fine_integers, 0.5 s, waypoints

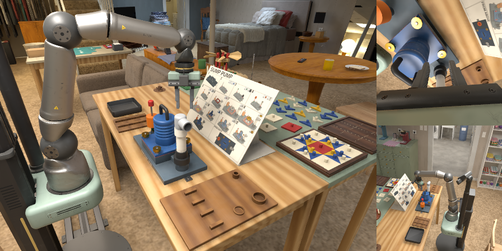R 474 -123 202, -8 -13 -99, 86 -51 -1, 38. Base. Camera 105 -837 542, 42 78 -47, 88 -48 -1
47432,-12295,20181,26656,15136,-2069,3791,0,0,0

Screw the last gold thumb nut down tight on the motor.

38920,-19341,24152,26629,15119,-2042,3792,2,-9,-2
